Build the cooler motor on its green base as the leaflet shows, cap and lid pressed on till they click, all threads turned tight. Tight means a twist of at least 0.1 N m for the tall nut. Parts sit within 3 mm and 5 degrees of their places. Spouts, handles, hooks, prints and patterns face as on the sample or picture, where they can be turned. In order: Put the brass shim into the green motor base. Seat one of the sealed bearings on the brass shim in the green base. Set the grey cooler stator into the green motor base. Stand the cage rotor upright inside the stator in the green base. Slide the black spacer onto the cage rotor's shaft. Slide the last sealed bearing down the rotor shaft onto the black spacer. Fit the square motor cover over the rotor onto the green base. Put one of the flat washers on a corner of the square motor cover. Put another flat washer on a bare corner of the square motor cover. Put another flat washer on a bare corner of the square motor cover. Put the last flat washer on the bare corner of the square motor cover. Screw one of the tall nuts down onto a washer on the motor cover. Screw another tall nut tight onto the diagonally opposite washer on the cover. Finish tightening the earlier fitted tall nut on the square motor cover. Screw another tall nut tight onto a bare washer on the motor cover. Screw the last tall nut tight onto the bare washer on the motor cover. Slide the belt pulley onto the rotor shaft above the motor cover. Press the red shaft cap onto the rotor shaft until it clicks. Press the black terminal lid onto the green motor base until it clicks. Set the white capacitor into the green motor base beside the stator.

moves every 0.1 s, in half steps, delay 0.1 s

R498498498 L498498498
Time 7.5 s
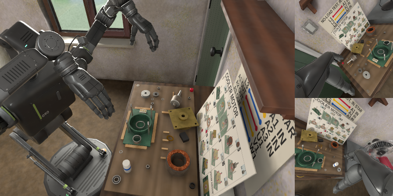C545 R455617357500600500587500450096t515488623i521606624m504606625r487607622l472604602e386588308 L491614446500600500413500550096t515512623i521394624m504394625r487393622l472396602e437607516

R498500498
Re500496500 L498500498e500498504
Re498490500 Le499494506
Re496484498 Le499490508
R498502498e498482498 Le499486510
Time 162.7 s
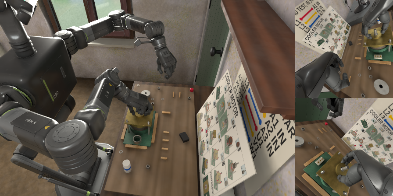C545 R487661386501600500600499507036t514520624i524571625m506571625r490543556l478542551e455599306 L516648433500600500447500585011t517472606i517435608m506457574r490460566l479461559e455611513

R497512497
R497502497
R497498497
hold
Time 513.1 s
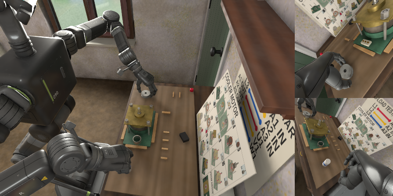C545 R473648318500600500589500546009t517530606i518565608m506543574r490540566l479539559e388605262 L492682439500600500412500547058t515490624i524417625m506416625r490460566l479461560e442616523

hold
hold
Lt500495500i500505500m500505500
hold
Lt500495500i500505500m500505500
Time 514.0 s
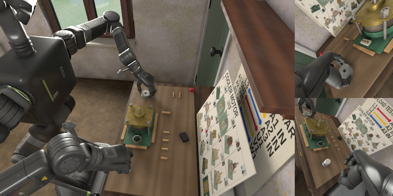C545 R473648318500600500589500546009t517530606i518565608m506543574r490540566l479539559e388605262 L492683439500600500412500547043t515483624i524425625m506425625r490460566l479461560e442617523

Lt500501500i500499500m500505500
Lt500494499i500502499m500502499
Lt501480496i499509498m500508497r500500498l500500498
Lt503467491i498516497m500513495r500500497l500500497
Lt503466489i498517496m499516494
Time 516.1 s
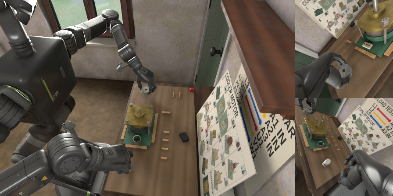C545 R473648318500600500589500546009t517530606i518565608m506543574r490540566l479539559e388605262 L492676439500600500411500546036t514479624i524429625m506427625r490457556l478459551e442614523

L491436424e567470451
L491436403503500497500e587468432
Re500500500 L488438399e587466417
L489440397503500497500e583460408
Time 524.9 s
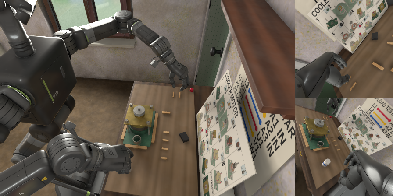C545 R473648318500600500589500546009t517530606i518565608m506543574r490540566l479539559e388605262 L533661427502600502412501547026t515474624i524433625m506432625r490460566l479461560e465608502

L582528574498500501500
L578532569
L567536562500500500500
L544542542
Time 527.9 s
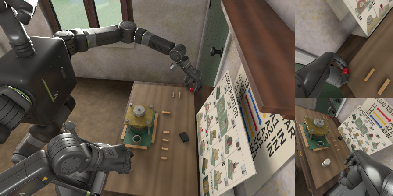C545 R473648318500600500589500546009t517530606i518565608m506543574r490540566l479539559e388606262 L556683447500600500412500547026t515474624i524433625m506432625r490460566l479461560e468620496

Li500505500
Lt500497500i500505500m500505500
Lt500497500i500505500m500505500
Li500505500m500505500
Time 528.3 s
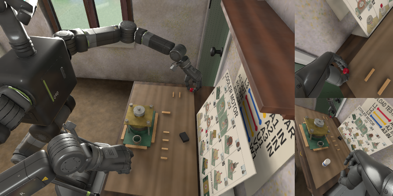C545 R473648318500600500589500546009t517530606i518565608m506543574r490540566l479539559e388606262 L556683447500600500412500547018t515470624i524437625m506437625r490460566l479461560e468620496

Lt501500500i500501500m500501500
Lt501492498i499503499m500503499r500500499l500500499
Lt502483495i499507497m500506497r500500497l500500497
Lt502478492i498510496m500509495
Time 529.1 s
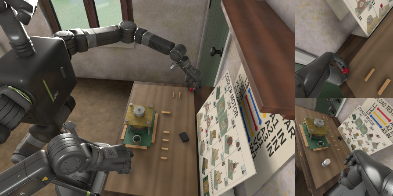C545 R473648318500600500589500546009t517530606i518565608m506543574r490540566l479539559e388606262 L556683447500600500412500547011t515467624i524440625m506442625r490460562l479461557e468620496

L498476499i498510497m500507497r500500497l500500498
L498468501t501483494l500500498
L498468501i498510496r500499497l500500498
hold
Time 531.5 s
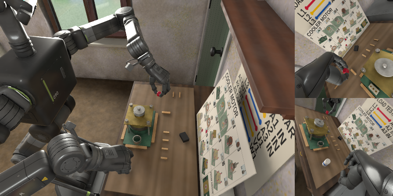C545 R473648318500600500589500546009t517530606i518565608m506543574r490540566l479539559e388606262 L507649404500600500411500547011t515467624i524441626m505442625r490458556l478458551e469601494

L416468430e522462433
L421478435
L446500457
L471520479
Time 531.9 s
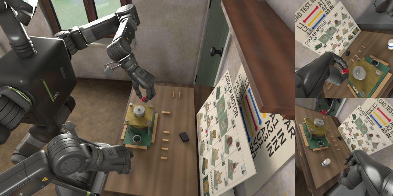C545 R473649318500600500589500546009t517530606i518565608m506543574r490540566l479539559e388606262 L492644391500600500412500547011t515467624i524441626m505442625r490458556l478458551e474594481

L489524495
L496514499t501481493i498512495m500508496r500499500
L498506501
hold
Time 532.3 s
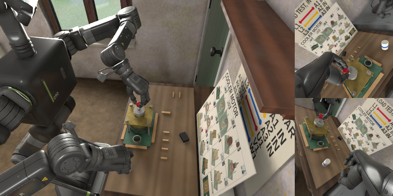C545 R473648318500600500589500546009t517530606i518565608m506543574r490540566l479539559e388606262 L486647386500600500412500547011t515467624i524441625m505442625r490458556l478458551e475595477

L498500501
hold
hold
hold
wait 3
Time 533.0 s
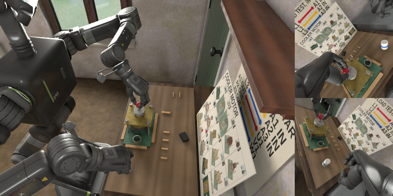C545 R473648318500600500589500546009t517530606i518565608m506543574r490540566l479539559e388606262 L486647386500600500412500547011t515467624i524441625m505442625r490457556l478458551e476596477

L501500502
hold
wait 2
L499506502
L502514501
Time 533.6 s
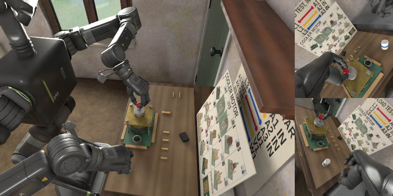C545 R473648318500600500589500546009t517530606i518565608m506543574r490540566l479539559e388606262 L486648386500600500412500547011t515467624i524441625m505442625r490457556l478458551e476596477

L500518500
L499514502
L499514502
L499514504
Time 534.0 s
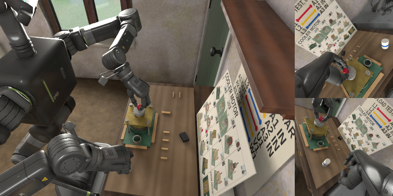C545 R473648318500600500589500546009t517530606i518565608m506543574r490540566l479539559e388606262 L487650386500600500412500547011t514467624i524441625m505442625r490457556l478458551e476598476

L497514503
hold
hold
hold
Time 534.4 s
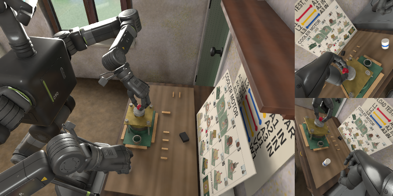C545 R473648318500600500589500546009t517530606i518565608m506543574r490540566l479539559e388606262 L487651386500600499412501547010t513467623i524442625m505441625r490457556l478458551e476598477

L499498504
L499490504
L499488504
L499488502t504481493
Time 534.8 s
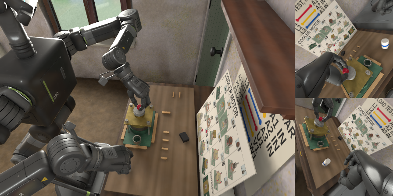C545 R473648318500600500589500546009t517530606i518565608m506543574r490540566l479539559e388606262 L487651386500600500412500547010t513467623i524441625m505441625r490457556l478458551e476598477

hold
hold
hold
L499496502
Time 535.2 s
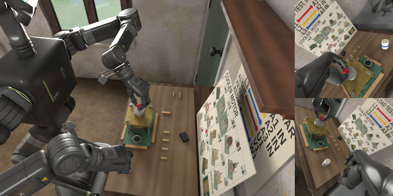C545 R473648318500600500589500546009t517530606i518565608m506543574r490540566l479539559e388606262 L487649386500600500412500547010t515467623i524441625m505442625r490457556l478458551e476597477

hold
hold
hold
L497506503
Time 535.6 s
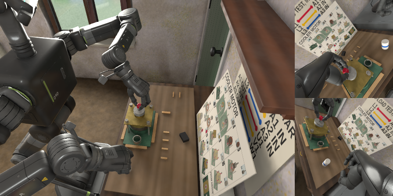C545 R473648318500600500589500546009t517530606i518565608m506543574r490540566l479539559e388606262 L487649386500600500412500547010t515467623i524441625m505442625r490457556l478458551e476597476

L494514505
L494520505
L499516504
L499512504
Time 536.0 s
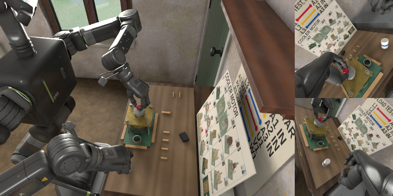C545 R473648318500600500589500546009t517530606i518565608m506543574r490540566l479539559e388606262 L486652386500600500412500547010t515467623i524441625m505442624r490457556l478458551e476598477

hold
hold
L499500502
hold
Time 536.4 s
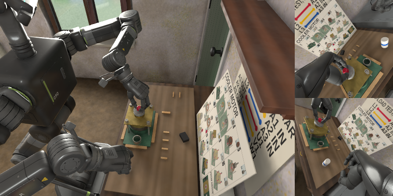C545 R473648318500600500589500546009t517530606i518565608m506543574r490540566l479539559e388606262 L486653386500600500412500547010t515467623i524441625m505442624r490457556l478458551e476599477

Lt501490497i499506498m500504498
Lt500499500i500500501m500500501
Lt500501500i500499500m500499500
Lt500501500i500498500m500498500
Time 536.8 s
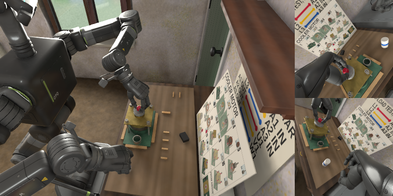C545 R473648318500600500589500546009t517530606i518565608m506543574r490540566l479539559e388606262 L486653386500600500412500547012t516468624i524440626m505441625r490457556l478458551e476599477

Lt500502499i500498499m500498499
Lt500502500i500497500m500497500
Lt500503500i500496500m500497500
Lt500501500
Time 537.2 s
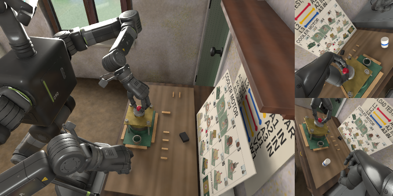C545 R473648318500600500589500546009t517530606i518565608m506543574r490540566l479539559e388606262 L486653386500600500412500547017t515470623i524438625m505439625r490457556l478458551e476599476

L499492502i500497500e498488499
L499480502
L499470502m500498500r500501502l500501501
L497468503t500501500m500497500r500503503l500502504
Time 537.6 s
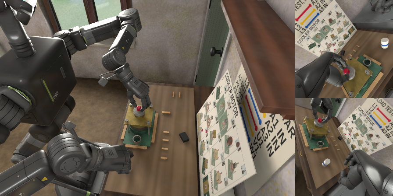C545 R473648318500600500589500546009t517530606i518565608m506543574r490540566l479539559e388606262 L486651386500600500412500547020t515471623i524434625m505437625r490457556l478458551e476597477

L499474504t500502501m501497501r500502506l501503504
Lr500500504l501501505
L499494502r500500503
Li499500500r500500502l500500503
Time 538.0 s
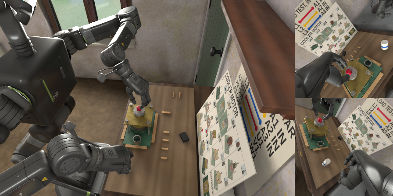C545 R473648318500600500589500546009t517530606i518565608m506543574r490540566l479539559e388606262 L486647386500600500412500547024t515473624i524434625m506434626r490459561l479461556e476595477

Lr500500502l500501502
Lt500497500i500502500m500503499r500501504l500501503
L499500502t500495500i500504500m500506499
Lm500505500
L499502502t500496500i500504500m500504500
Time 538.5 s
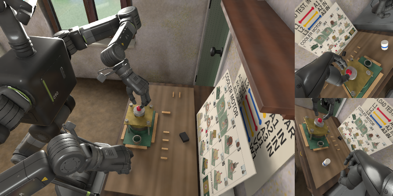C545 R473648318500600500589500546009t517530606i518565608m506543574r490540566l479539559e388606262 L486647386500600500412500547021t515471624i524435625m506435625r490460565l478461559e476595477

L499502502t500496500i500504500m500504500
L497502503t500496500i500504500m500505500
L497502503t499496500i500504500
Lt500496499i500501500m500502500
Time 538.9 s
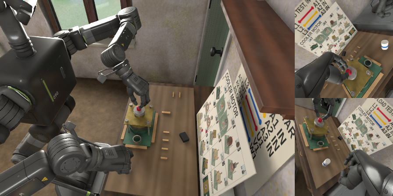C545 R473648318500600500589500546009t517530606i518565608m506543574r490540566l479539559e388606262 L486648386500600500412500547009t516466624i524441625m506442625r490460566l478461560e476596477

L499502502t501482493i498508497m499508496r500499498l501499498
L499506502t500497499i500501500m500502499r500499500l501500500
L499510502t501488496i499506498m500506497r500500498l500499498
L498512501t501489496i499506498m500505498r500500497l500500497
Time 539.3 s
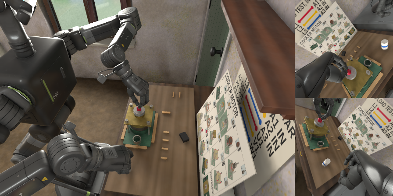C545 R473648318500600500589500546009t517530606i518565608m506543574r490540566l479539559e388606262 L486648386500600500412500547000t516456621i523445624m506447623r490459565l479461559e476596477

L498512501t499506503i500499501m500497502r500500501l500500501
L499514502501500502500t500503501i500499500m500499501r500500501l500500501
L501518502505500506500t500502500i500501500r499500500l501500500
L499522502506500502500t500498499i500503499m500500501r500500497l500500498
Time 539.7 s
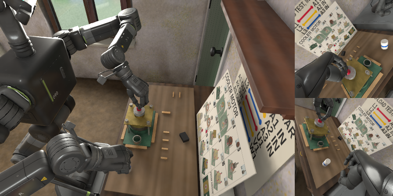C545 R473648318500600500589500546009t517530606i518565608m506543574r490540566l479539559e388606262 L486649386500600500412500547000t515456622i523445625m506448623r490460565l479461559e476597476

L497524503504500495500m500501500l501500497
L496526505498500493500t500499501m500499501r500500497
L498530508495500496500m500500501r500499498l500499498
L502534507494500505500
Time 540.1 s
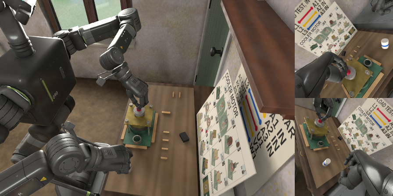C545 R473648318500600500589500546009t517530606i518565608m506543574r490540566l479539559e388606262 L486650385502600501412501547000t515456622i524446624m506448623r490460562l479461556e476597476

L505536506497500512500t501500500r500499499
L503536505502500509500t501498500m500501500r500499498l500499498
L501536504507500504500t501499499r500500497
L501536504508500500500t500499500r500499497l500499498
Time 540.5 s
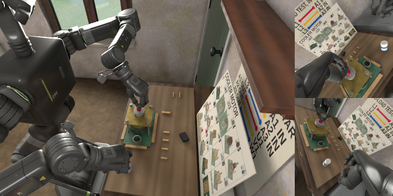C545 R472648318500600500589500546009t517530606i518565608m506543574r490540566l479539559e388606262 L486650386500600496412502547000t515455622i524446624m506448623r490459560l478460555e476599478

Lt500501501i499501500
L501536504
Lr499500501l501501501
Lr500501502
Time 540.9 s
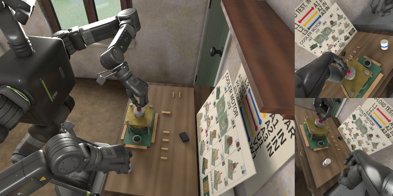C545 R472648318500600500589500546009t517530606i518565608m506543574r490540566l479539559e388606262 L486650386502600498412502547000t515455622i523445625m506448623r490458558l478459553e476598477

L503530505
L503522505r500500501e501498498
L501512504e501492498
L501502504e499494498
L501498504m500499500r500499499
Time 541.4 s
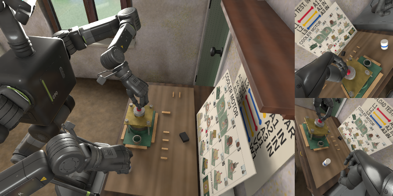C545 R473648318500600500589500546009t517530606i518565608m506543574r490540566l479539559e388606262 L486650386501600499412501547000t515455622i523445625m506448623r490459559l479460554e476596477

Lt500502501m500499501
L499498504t500502501i501500500m500500501
Lt500502501m500500501r500501501l500500501
Lt499505501i501499500m500497501r500502507l500501506
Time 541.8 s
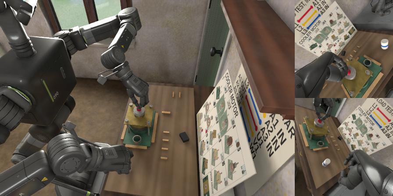C545 R473648318500600500589500546009t517530606i518565608m506543574r490540566l479539559e388606262 L486649386500600500412500547000t516457623i523446625m506447624r490458559l479460554e476596477

Lt499506501i500497501m500494501
Lt500511501i500491501m501487501
Lt500511500i500489500m501483500
Lt500509500m500488500
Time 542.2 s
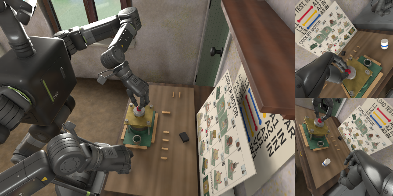C545 R473648318500600500589500546009t517530606i518565608m506543574r490540566l479539559e388606262 L486649386500600500412500547011t515466625i524440626m506439625r490460566l479461559e476596477

Lm500497500
Lm500502500
Lm500503500
hold
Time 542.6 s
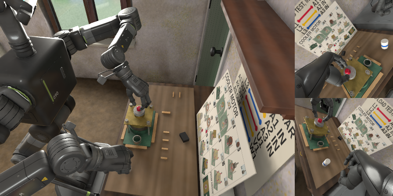C545 R473648318500600500589500546009t517530606i518565608m506543574r490540566l479539559e388606262 L486649386500600500412500547024t515473624i524434625m507433625r490460566l479461560e476596477

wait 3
L499504502
L499510502
L499514502
L499514502
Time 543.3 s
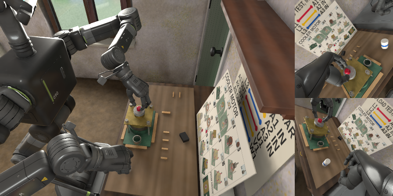C545 R473648318500600500589500546009t517530606i518565608m506543574r490540566l479539559e388606262 L486650386500600500412500547024t515473624i524434625m506434625r490460566l479461560e476597477

L499508502
hold
hold
Lt500497500i500502500m500502500
Lt500495500i500504500m500504500
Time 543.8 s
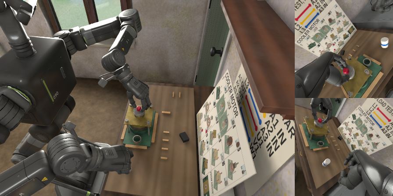C545 R473648318500600500589500546009t517530606i518565608m506543574r490540566l479539559e388606262 L486652386500600500412500547024t515473624i524434625m506434625r490460566l479461560e476598476

Lt500495500m500504500
Lt500495500i500504500m500504500
Lt500498500i500504500m500504500
Lt500501500i500504500m500504500
Lt500496499i499501500m500501500
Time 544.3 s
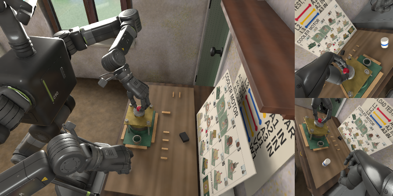C545 R473648318500600500589500546009t517530606i518565608m506543574r490540566l479539559e388606262 L486652386500600500412500547015t515469625i524438626m506439625r490460566l479461560e476598476

Lr500500499l500500499
Lr500500498l500500498
Lr500500497
Ll500500498
Lm500501499
hold
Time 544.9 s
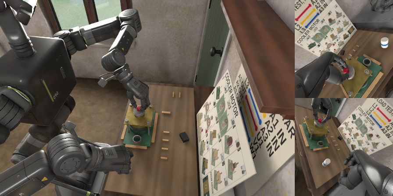C545 R473648318500600500589500546009t517530606i518565608m506543574r490540566l479539559e388606262 L486652386500600500412500547015t515468625i523438626m506438625r490460563l478461557e476598476

L499496502
L499492502
L499488502
L499488502
L499490502
